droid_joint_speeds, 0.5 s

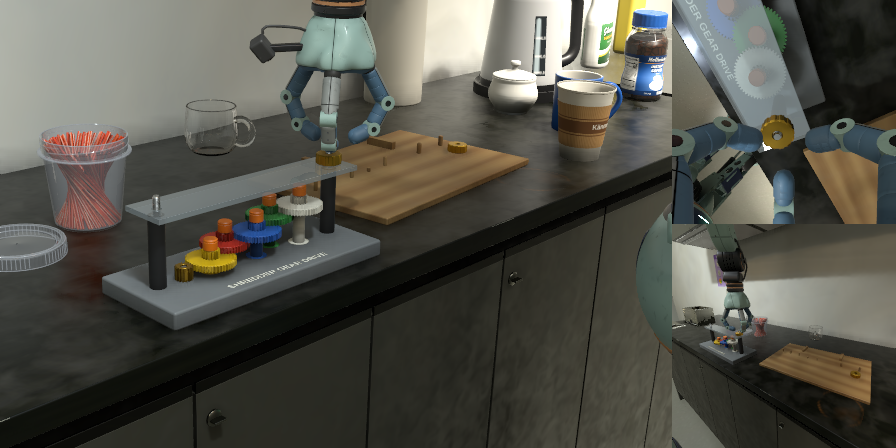R joints -37 23 113 -8 37 90, 349 270 124, 1 0 -100, 67 -74 0, 38, tips 0 -27 133, 23 14 132, -23 13 133. Torso joints 274. Base. Camera -505 1048 447, 69 -64 -34, -67 -74 3

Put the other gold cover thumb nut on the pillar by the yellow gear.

[0.31, -0.07, 0.07, 0.06, -0.02, -0.98, 0.73, 0.000, 0.000, 0.000, 0.000, 0.000, 0.000, 0.000, 0.000, 0.000, 0.000, 0.000, 0.000, 0.000]
